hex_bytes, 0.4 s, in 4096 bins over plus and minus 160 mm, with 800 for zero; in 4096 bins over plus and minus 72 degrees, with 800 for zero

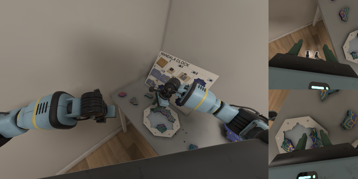R 136 542 364, -30 95 1, 1 0 100, 46. L -142 461 253, -1 95 32, 100 -1 5, 71. Base. Head -9 46. Camera 595, 0 72 70, 100 0 0

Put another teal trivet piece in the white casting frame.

AA19757676A177FB605E68008008008008008005A3800800800800800
